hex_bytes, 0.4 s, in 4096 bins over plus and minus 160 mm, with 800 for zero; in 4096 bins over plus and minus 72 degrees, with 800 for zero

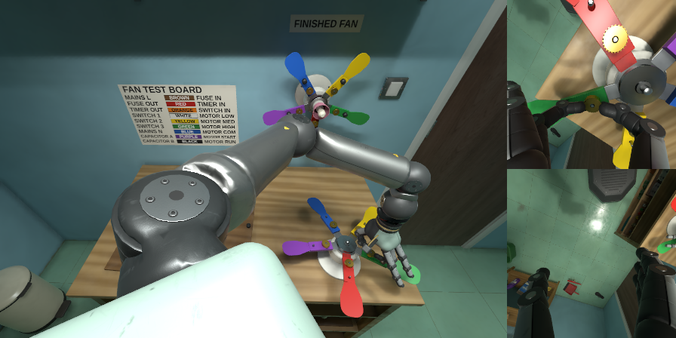R 538 331 -121, 0 100 0, -44 0 90, 126, tips 0 -75 145, 23 74 147, 0 74 147, -23 74 147. L 368 668 337, 5 100 -5, -55 7 83, 18, tips 0 19 129, 23 -102 130, 0 -16 130, -23 -103 128. Base. Head 64 42. Camera 784, 0 67 74, 100 0 0

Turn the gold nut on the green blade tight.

80080080080080080000080080080080080080080080080080080080081B7FB800804867D43FA7800800800800800800800800800800800800800800800800800
